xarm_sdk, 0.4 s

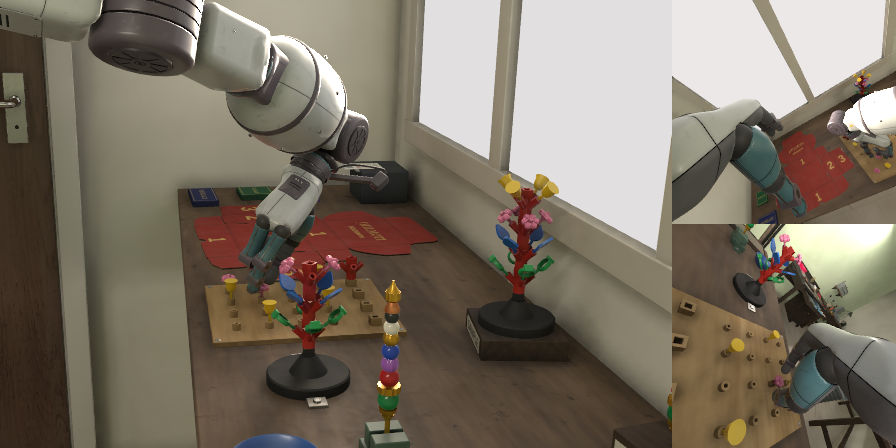R 664 -3 41, -33 13 -94, -59 -80 10, 17, tips 22 32 153, 23 84 155, 9 54 92. L 611 252 537, 0 0 -100, -100 0 0, 119, tips 22 14 152, 30 -130 154, 6 -130 154. Camera 481 -1182 463, 23 93 -27, 97 -24 2
right.set_servo_cartesian([664.2, -3.4, 40.9, 174.2, 19.7, -38.1])
right.set_gripper_position(120)
right.move_thumb(21.8, 31.8, 153.3)
right.move_index(23.0, 83.8, 155.2)
right.move_middle(8.9, 54.2, 92.2)
left.set_servo_cartesian([610.7, 251.8, 536.9, 180.0, -0.1, -90.0])
left.set_gripper_position(850)
left.move_thumb(21.5, 13.6, 151.9)
left.move_index(29.9, -129.6, 153.6)
left.move_middle(5.8, -130.1, 154.5)

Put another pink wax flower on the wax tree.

right.set_servo_cartesian([663.6, -4.9, 33.8, 174.5, 19.5, -38.1])
right.move_thumb(21.9, 31.6, 153.3)
right.move_index(22.9, 83.8, 155.2)
right.move_middle(8.9, 54.2, 92.4)
left.set_servo_cartesian([610.7, 251.0, 537.1, 180.0, -0.1, -90.0])
